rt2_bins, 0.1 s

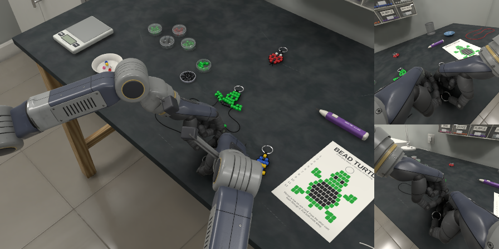R 503 20 10, -13 49 -86, 97 25 0, 11, tips 18 29 107, 17 64 109, 6 45 65, -10 43 58, -22 41 53. L 521 31 29, -10 -41 -91, -97 25 0, 0, tips 17 -40 106, 20 -51 107, 6 -44 68, -10 -42 60, -21 -40 54. Camera 130 -332 711, 45 49 -75, 71 -70 -4

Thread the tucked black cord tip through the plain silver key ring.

0 128 128 128 128 128 128 255 128 128 128 128 128 128 128 128 128 128 128 128 128 128 128 128 128 128 128 128 128 254 128 129 128 128 128 128 128 128 128 128 128 128 128 128 128
